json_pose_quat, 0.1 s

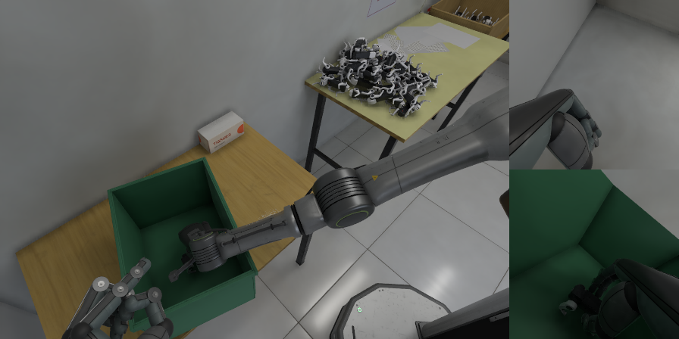R 826 -161 72, -1 0 -100, 62 -79 -1, 40, tips 19 27 147, 28 85 149, 8 85 149, -12 50 68, -26 48 62. L 773 53 550, -2 -98 -19, -82 13 -56, 0, tips 25 -53 95, 21 -56 148, 7 -51 89, -12 -48 79, -27 -46 71. Camera 604 176 936, 6 -62 -79, -100 -7 -2
{"right": {"position": [0.826, -0.161, 0.072], "rotation": [0.002, -0.945, -0.328, 0.003], "gripper": 0.040, "thumb": [0.019, 0.027, 0.147], "index": [0.028, 0.085, 0.149], "middle": [0.008, 0.085, 0.149], "ring": [-0.012, 0.050, 0.068], "little": [-0.026, 0.048, 0.062]}, "left": {"position": [0.773, 0.053, 0.550], "rotation": [0.300, 0.349, -0.689, 0.561], "gripper": 0.000, "thumb": [0.025, -0.053, 0.095], "index": [0.021, -0.056, 0.148], "middle": [0.007, -0.051, 0.089], "ring": [-0.012, -0.048, 0.079], "little": [-0.027, -0.046, 0.071]}}

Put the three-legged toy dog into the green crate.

{"right": {"gripper": 0.056, "thumb": [0.018, 0.019, 0.147], "index": [0.028, 0.094, 0.149], "middle": [0.008, 0.093, 0.149], "ring": [-0.012, 0.049, 0.075], "little": [-0.025, 0.047, 0.068]}, "left": {"thumb": [0.025, -0.053, 0.096], "index": [0.021, -0.057, 0.148], "middle": [0.007, -0.052, 0.089], "little": [-0.026, -0.046, 0.072]}}
